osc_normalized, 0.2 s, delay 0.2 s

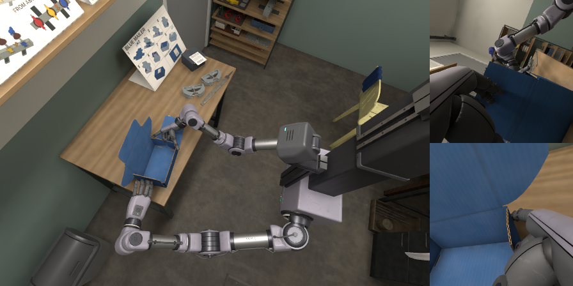R 701 -49 879, -12 80 -58, 96 -5 -27, 96, tips 26 -30 115, 29 136 105, 5 40 64, -11 38 58, -27 36 54. L 697 221 942, 43 -59 -68, 26 80 -54, 96, tips 15 11 123, 26 -105 124, 5 -103 126, -15 -99 123, -38 -94 107. Base. Camera 429 355 1940, 3 -43 -90, -96 -27 10

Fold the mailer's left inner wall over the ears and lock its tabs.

[0.000, 0.000, 0.000, 0.000, 0.000, 0.000, -0.84, 0.000, 0.000, 0.000, 0.000, 0.000, 0.000, 0.000, 0.000, 0.000, 0.000, 0.000, 0.000, 0.000, 0.000, 0.000, 0.014, -0.059, -0.012, -0.008, -0.001, -0.007, -1.00, 0.000, 0.000, 0.000, 0.000, 0.000, 0.000, 0.000, 0.000, 0.000, 0.000, 0.000, 0.000, 0.000, 0.000, 0.000, 0.000, 0.000, 0.000]
